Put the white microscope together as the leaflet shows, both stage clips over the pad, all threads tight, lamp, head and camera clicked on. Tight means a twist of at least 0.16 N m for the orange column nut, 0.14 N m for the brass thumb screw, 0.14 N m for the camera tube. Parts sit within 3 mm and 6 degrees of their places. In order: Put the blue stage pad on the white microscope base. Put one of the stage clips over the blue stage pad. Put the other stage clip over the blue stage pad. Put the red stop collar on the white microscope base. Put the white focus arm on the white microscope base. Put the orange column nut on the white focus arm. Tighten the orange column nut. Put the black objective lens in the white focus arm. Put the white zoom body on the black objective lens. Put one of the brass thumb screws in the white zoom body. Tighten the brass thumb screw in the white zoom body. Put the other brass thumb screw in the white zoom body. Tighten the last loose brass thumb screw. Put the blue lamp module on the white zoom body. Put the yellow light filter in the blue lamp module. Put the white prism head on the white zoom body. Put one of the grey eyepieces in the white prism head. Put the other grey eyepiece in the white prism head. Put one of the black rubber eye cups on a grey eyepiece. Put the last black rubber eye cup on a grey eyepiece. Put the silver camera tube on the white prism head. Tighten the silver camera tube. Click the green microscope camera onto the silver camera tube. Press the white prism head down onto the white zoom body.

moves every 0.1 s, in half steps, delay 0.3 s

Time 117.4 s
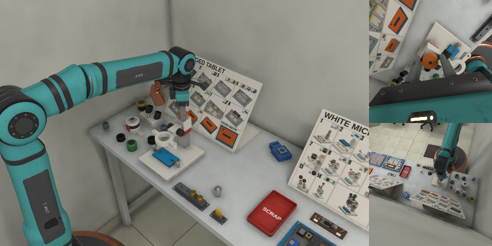C539 R491692501501600500504500400046

R500500498500500500497
hold
R500500498500500500497
hold
R500498496500500500497
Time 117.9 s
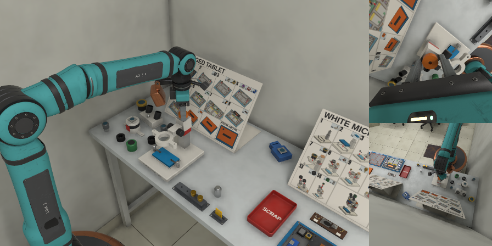C539 R492693501501600500505500400043

hold
R500498496500500500497
hold
hold
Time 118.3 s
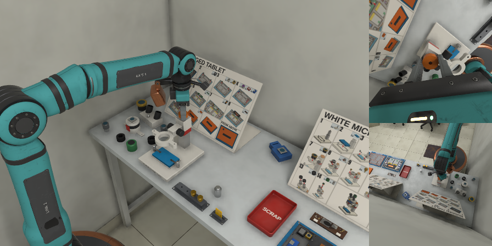C539 R492693501501600500505500400037

hold
R498498496500516500500
R498498496500538500500
R500498496500572500500
R500500496500602500500
R500498498500622500500
R501498498500630500500
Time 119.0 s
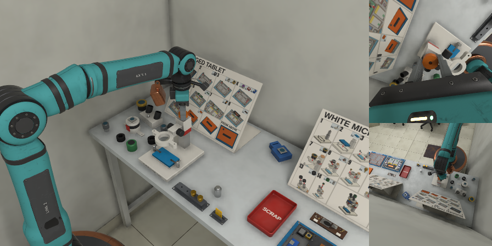C539 R492693501501600500497500400036

R501500497502632499500
R500500497502632499500
R500500497501632499500
R499500497500632500497
